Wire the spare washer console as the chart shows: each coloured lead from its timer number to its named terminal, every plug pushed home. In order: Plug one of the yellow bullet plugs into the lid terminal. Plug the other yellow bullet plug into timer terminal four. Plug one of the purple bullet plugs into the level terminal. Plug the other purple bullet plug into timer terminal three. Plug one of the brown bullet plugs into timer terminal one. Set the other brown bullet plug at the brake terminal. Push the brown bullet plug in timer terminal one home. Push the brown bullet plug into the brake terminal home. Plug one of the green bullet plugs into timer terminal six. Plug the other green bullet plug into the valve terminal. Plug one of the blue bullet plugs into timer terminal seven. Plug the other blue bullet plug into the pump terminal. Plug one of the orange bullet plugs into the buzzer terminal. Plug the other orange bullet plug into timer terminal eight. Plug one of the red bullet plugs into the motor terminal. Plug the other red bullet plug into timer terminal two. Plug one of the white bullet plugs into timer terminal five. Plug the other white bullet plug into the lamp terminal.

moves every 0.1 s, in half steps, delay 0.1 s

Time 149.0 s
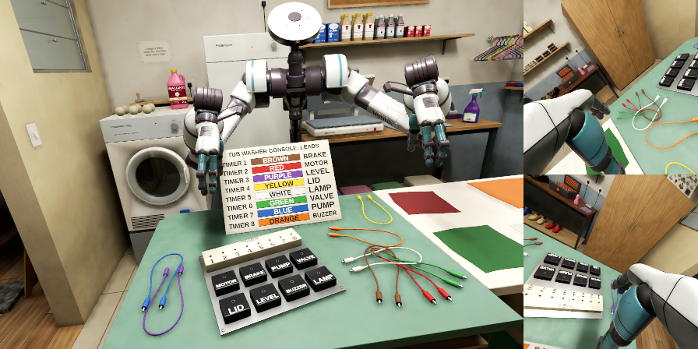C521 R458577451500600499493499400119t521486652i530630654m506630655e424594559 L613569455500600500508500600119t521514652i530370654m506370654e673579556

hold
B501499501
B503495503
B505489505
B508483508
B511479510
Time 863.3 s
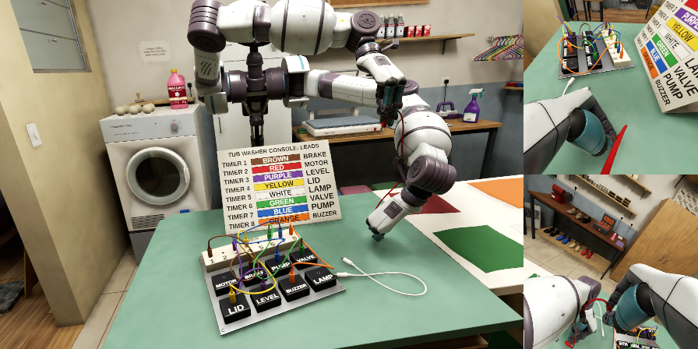C521 R580538442504600500511500401000t523545654i525572655m508556578e461470488 L582627443517582555585460534000t520449652i525436655m509446581e623536520

Lt501500500i500498501m500499498
Lt501500499i500496501m500499503
Li500497501m500500507
L502498494t501502500i500495501m500500507
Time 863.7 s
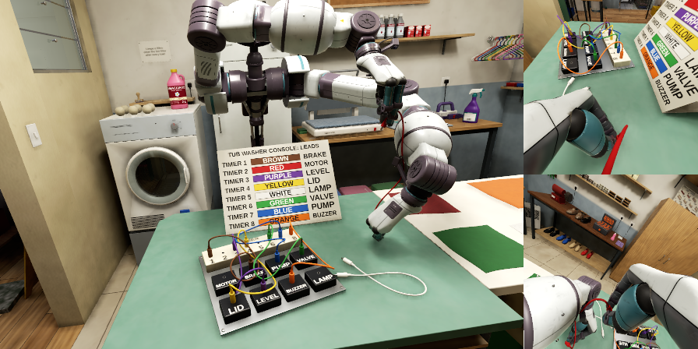C521 R580538442504600500511500401000t523545654i525572655m508556578e461470488 L582627443517582555585460534000t520453653i526436655m509446582e623536520

L507494486t500509501i498486502m500500507
L509490482500502502500t500516500i498482501m500500507e489494489
L509490482t501515500i498484500m500500506e489492489
L509490482500500502500i498486498
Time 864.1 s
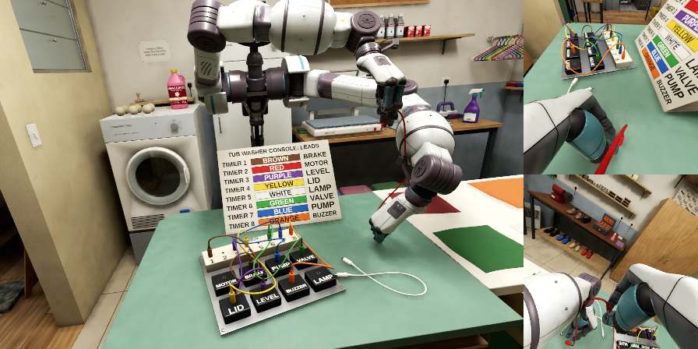C521 R580538442504600500511500401000t523545654i525572655m508556578e461470488 L583626440516582555586461533009t520464653i524424657m509446590e622536518

L511490485i499493499
L511490485500500502500t500501500
L509490482
L509490482500500504500t500499500i499500499
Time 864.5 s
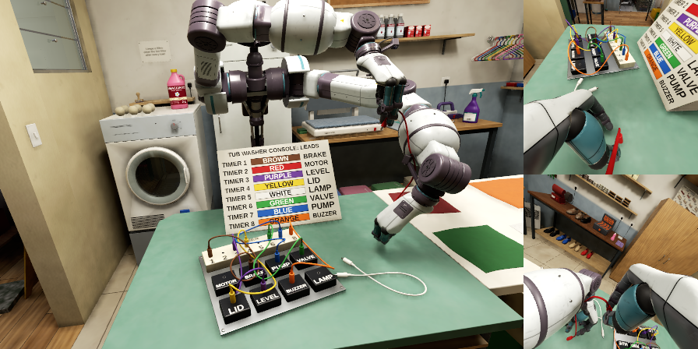C521 R580538442504600500511500401000t523545654i525572655m508556578e461470488 L586624436517582555585460534019t521470653i523414655m509446593e619536516

L511486483
L511484483499500512500i499500500
L511482483
L511484489499500520500
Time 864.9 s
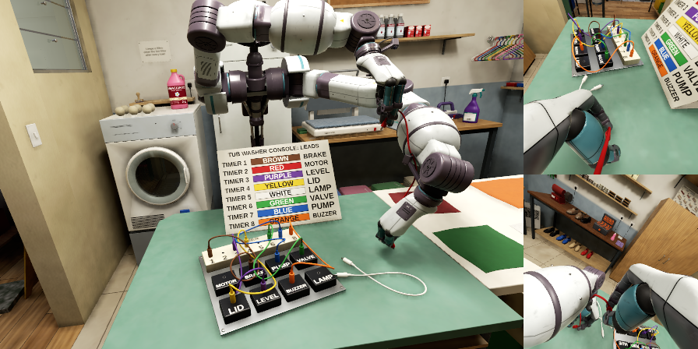C521 R580538442504600500511500401000t523545654i525572655m508556578e461470488 L587623432522580555583455534019t521469653i522414655m509446593e616535513

Li500501500
hold
hold
hold
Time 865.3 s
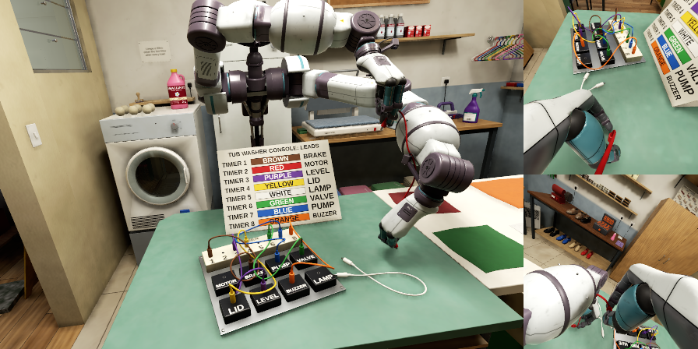C521 R580538442504600500511500401000t523545654i525572655m508556578e461470488 L588622431525579556581451533018t521469653i522415655m509446593e613534510

L502490502496500534500
hold
hold
hold
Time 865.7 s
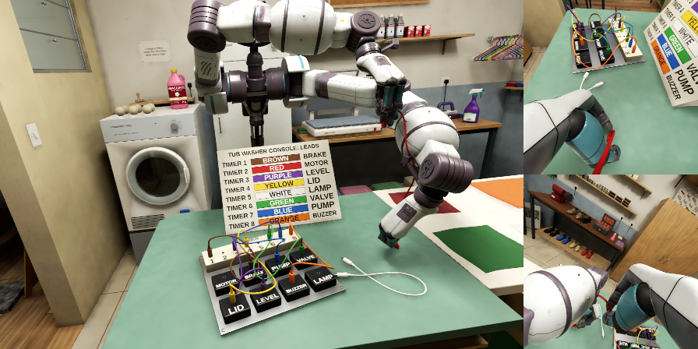C521 R580538442504600500511500401000t523545654i525572655m508556578e461470488 L588622431526578557580450532018t521469653i522415655m509446593e612534510

hold
hold
hold
L502494502497500520500
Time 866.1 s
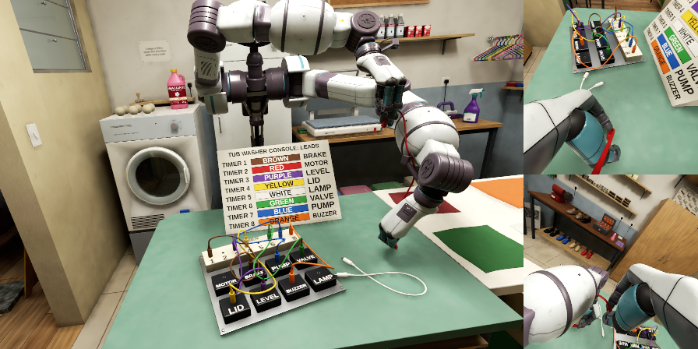C521 R580538442504600500511500401000t523545654i525572655m508556578e461470488 L588622431526578557580450532018t521469653i522415655m509446593e612534510

L500498498498498506500e506498504
L499494482490490507500e512494509
L502494468482486507500
L505496474484488505500
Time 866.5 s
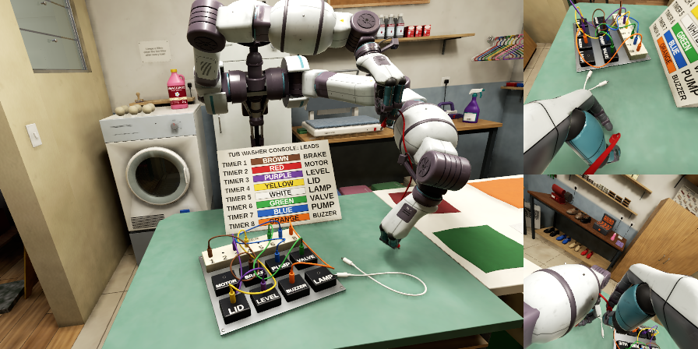C521 R580538442504600500511500401000t523545654i525572655m508556578e461470488 L588621428527579555577448537018t521469653i522415655m509446593e612532509

L507500484490488503500
L509500482492484502500
L511496475490478499500
L518494471488472499500
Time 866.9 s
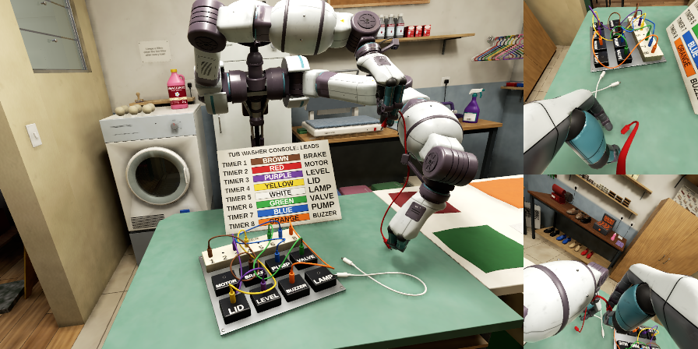C521 R580538442504600500511500401000t523545654i525572655m508556578e461470488 L590621423521583551572451550018t521469653i522415655m509446593e614532511

Rt503520493 L523494473488468503500
L531494480488466507500e531496524
L539492486487466511500e540496534
L544490492487466515500e548502545
